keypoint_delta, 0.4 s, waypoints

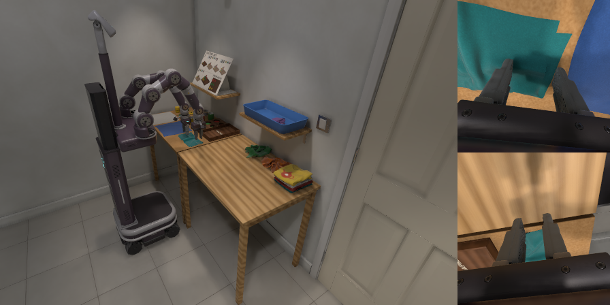R -200 828 1635, -5 99 9, -84 1 -54, 27. L -336 917 1908, 0 100 -3, -47 2 88, 57. Base. Camera 951, 1 50 86, 100 -2 0

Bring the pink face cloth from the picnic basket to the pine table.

R500500500 L500520501503501500500500498
